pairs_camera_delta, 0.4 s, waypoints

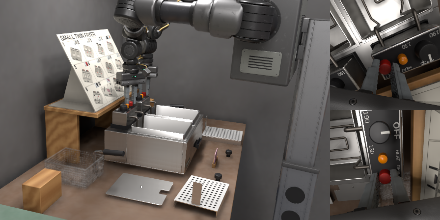R -95 -82 1563, -6 95 29, -99 -10 12, 20. L -141 -35 1402, -6 96 29, -80 13 -58, 20. Base. Camera 1378, 6 -96 -29

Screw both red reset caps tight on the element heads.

R: position x=+0 y=+0 z=+0 rotation rx=-1.8 ry=+28.5 rz=+8.6 grip=-4 | L: position x=+0 y=+0 z=+0 rotation rx=-1.7 ry=+26.6 rz=+8.0 grip=-6 | base forward=+0 left=+0 turn_left=+0.0
